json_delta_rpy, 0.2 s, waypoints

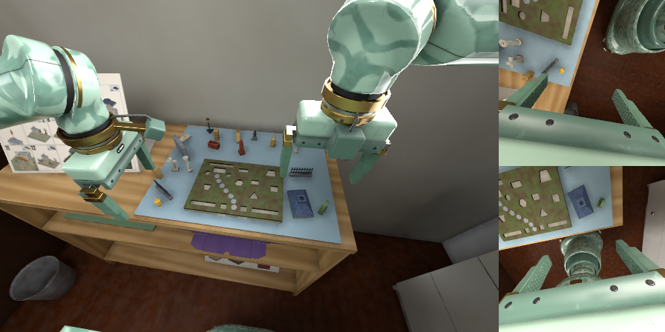R 402 -85 1035, 0 0 -100, 0 -100 0, 110. L 368 260 980, 0 1 -100, -100 -7 0, 110. Base. Camera 182 10 1282, 66 8 -74, 12 -99 0

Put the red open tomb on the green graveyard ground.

{"right": {"position": {"x": 0.2, "y": -0.1, "z": -0.2}}, "left": {"position": {"x": 0.4, "y": -0.1, "z": 0.3}, "rotation": {"roll": -0.3, "pitch": 0.1, "yaw": 0.4}}, "base": {"forward": 20.1, "left": -11.4, "turn_left": 2.0}}
